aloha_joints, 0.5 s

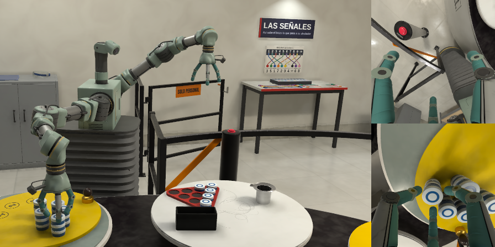R joints 77 117 -88 57 -112 102 -23, 19 -816 176, 0 0 -100, -36 93 0, 52, tips 0 -34 147, 29 17 147, -30 17 147. L joints 131 5 -117 39 -101 139 -112, 560 102 500, 0 0 -100, 0 -100 0, 142, tips 0 82 147, 71 -41 147, -71 -41 147. Torso joints 337. Base. Camera 394 -2067 837, 3 97 -26, 100 -2 4
[2.283, 0.086, -2.040, 0.689, -1.761, 2.428, -1.948, 1.00, 0.000, 0.082, 0.147, 0.071, -0.041, 0.147, -0.071, -0.041, 0.147, 1.341, 2.038, -1.536, 0.987, -1.949, 1.786, -0.410, 0.37, 0.000, -0.034, 0.147, 0.029, 0.017, 0.147, -0.030, 0.017, 0.147, 0.337, 0.000, 0.000, 0.000]

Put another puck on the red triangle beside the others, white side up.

[2.284, 0.087, -2.040, 0.689, -1.761, 2.428, -1.948, 1.00, 0.000, 0.082, 0.147, 0.071, -0.041, 0.147, -0.071, -0.041, 0.147, 1.370, 2.032, -1.581, 0.984, -1.936, 1.758, -0.398, 0.37, 0.000, -0.033, 0.147, 0.029, 0.017, 0.147, -0.030, 0.017, 0.147, 0.337, 0.000, 0.000, 0.000]
